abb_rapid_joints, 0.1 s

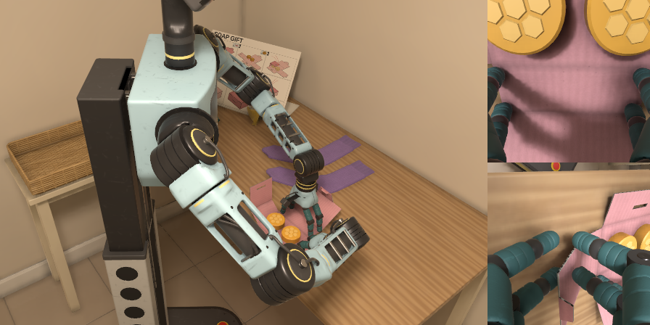R joints 44 32 -79 81 -94 64 94, 375 -55 51, -29 43 -86, -49 70 52, 10, tips 19 -15 129, 19 11 128, -19 11 128, -19 -12 128. L joints 40 36 -81 93 47 -71 6, 382 138 14, 0 0 -100, -58 81 0, 110, tips 19 63 131, 19 -63 131, -19 -63 131, -19 63 131. Torso joints 822. Base. Camera 140 -906 1032, 4 79 -61, 100 -4 3
T_ROB_R: MoveAbsJ [44.3,31.8,-79.3,81.2,-93.9,64.1,94.4], vmax, fine, tool0;
T_ROB_R: g_MoveTo 10.0;
T_ROB_R: Set_thumb [19.0,-15.4,129.0];
T_ROB_R: Set_index [18.6,10.8,127.9];
T_ROB_R: Set_middle [-18.6,10.7,128.0];
T_ROB_R: Set_ring [-18.6,-12.1,128.2];
T_ROB_L: MoveAbsJ [39.6,35.9,-81.3,92.7,47.3,-71.3,6.4], vmax, fine, tool0;
T_ROB_L: g_MoveTo 110.2;
T_ROB_L: Set_thumb [18.7,63.3,131.1];
T_ROB_L: Set_index [18.6,-63.1,131.1];
T_ROB_L: Set_middle [-18.6,-63.4,131.2];
T_ROB_L: Set_ring [-18.6,63.1,131.2];
Set_torso [822.2];
Set_base [0.0,0.0,0.0];

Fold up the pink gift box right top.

T_ROB_R: MoveAbsJ [44.4,32.0,-79.2,81.3,-93.7,64.4,94.3], vmax, fine, tool0;
T_ROB_R: g_MoveTo 8.5;
T_ROB_R: Set_thumb [19.0,-14.5,128.5];
T_ROB_R: Set_index [18.6,9.3,126.9];
T_ROB_R: Set_middle [-18.6,10.5,127.3];
T_ROB_R: Set_ring [-18.6,-10.1,127.2];
T_ROB_L: MoveAbsJ [39.1,35.7,-81.6,91.7,47.1,-70.3,6.0], vmax, fine, tool0;
T_ROB_L: g_MoveTo 95.0;
T_ROB_L: Set_thumb [18.8,61.4,131.8];
T_ROB_L: Set_index [18.6,-57.5,132.5];
T_ROB_L: Set_middle [-18.6,-61.3,132.0];
T_ROB_L: Set_ring [-18.6,57.8,133.3];
Set_base [0.0,0.1,0.0];
